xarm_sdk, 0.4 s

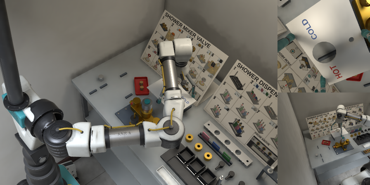R 656 -215 115, 4 0 -100, -45 89 -2, 164, tips 0 -84 201, 89 51 196, -70 38 202. Camera -202 -833 1417, 43 44 -79, 75 -66 4
arm.set_servo_cartesian([656.0, -215.1, 115.4, -178.8, 2.1, -152.9])
arm.set_gripper_position(798)
arm.move_thumb(0.0, -84.0, 201.5)
arm.move_index(88.5, 50.7, 196.4)
arm.move_middle(-70.1, 37.6, 201.9)

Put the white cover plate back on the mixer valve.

arm.set_servo_cartesian([567.7, -203.7, 186.8, -178.9, 1.7, -152.9])
arm.set_gripper_position(726)
arm.move_thumb(0.0, -79.2, 202.2)
arm.move_index(72.2, 41.1, 202.6)
arm.move_middle(-59.8, 35.0, 203.8)
